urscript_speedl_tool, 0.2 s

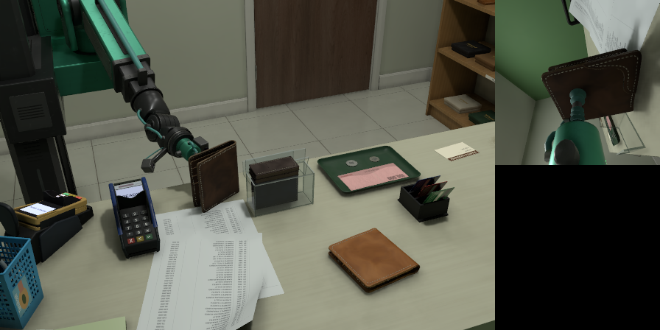R -104 607 976, 59 5 -80, -1 100 6, 0. Camera 696, -2 53 85, 100 3 0

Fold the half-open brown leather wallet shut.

speedl(in_tool([0.003, 0.001, 0.026, 0.03, -0.42, -0.02]), a=5)
rq_move(255)
